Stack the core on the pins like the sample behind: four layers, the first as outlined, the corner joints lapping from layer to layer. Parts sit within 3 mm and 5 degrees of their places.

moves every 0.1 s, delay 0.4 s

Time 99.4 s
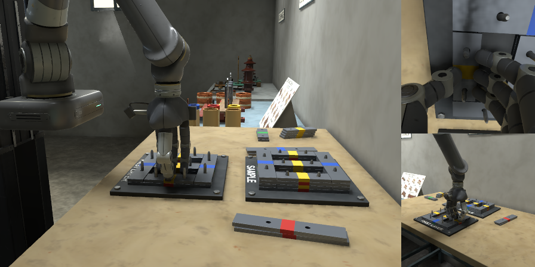C514 R480571453500600500512500599015t500479676i530518678m500518678r470518679e421425473

R500501500t500516493i500492497m500492496r500492496
Rt500506497i500498499m500498498r500498498
R500500500t500499499i500502500m500503499r500503499
R499498501t500497500i500503500m500503500r500503500
R499493501
R500487500
R501480499t500499500
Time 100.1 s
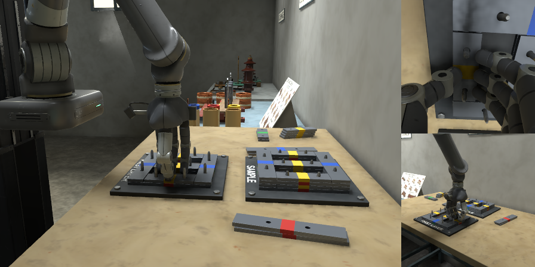C514 R480571453500600500512500599016t500479676i530518678m500518678r470518678e421425473

R502475498
R507480494500501500500
R514489487
R523496478501502501500
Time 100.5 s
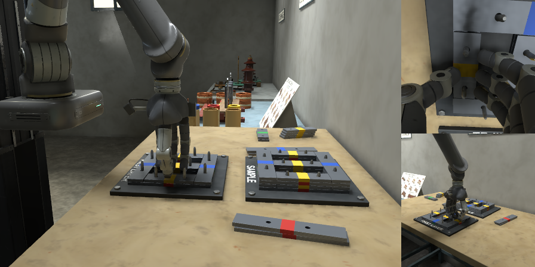C514 R480567453500600500512500599020t500477676i530521678m500521678r470521678e418423476

R531499471501503500500
R538500466500503500500
R542500462499503500500
R544501460499503500500
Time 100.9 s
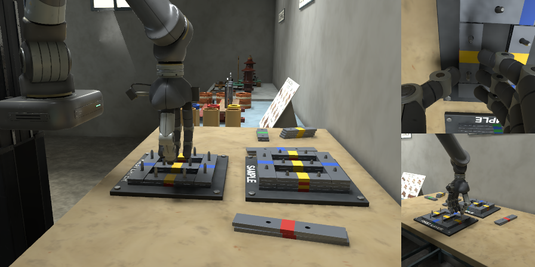C514 R484560448500600500513500599021t500477676i530521678m500521678r470521678e419424475

R544501459500503499500
R544500459500503499500
R543500460499503499500
R541500463499503499500
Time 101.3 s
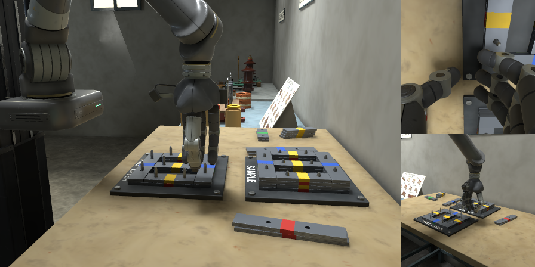C514 R501559432499600500518500598021t500477676i530521678m500521678r470521678e430434464

R538500466499503499500
R534500468499503499500
R531501472499502499500
R523507479
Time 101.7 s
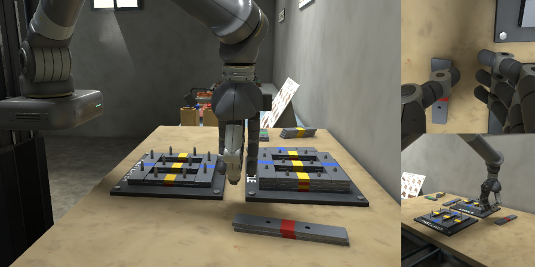C514 R520560414499600501522499597021t500477676i530521678m500521678r470521678e443451455

R514514487499501499500
R507515493
R503512497
R501507500
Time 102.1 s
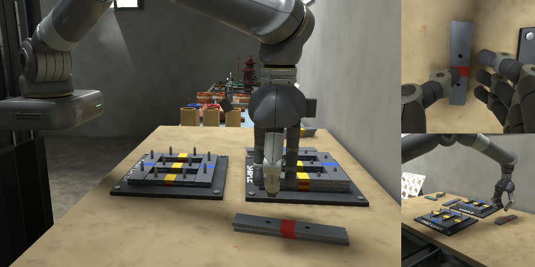C514 R534560401500600501526499597021t500477676i530521678m500521678r470521678e454469451

hold
R500500500
hold
hold
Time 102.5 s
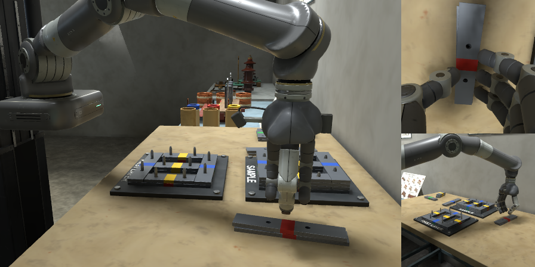C514 R537566398500600500527500596021t500477676i530521678m500521678r470521678e456474450

R500502500500502500500
R502505500500503500500
R502511500500503500500
R501517500
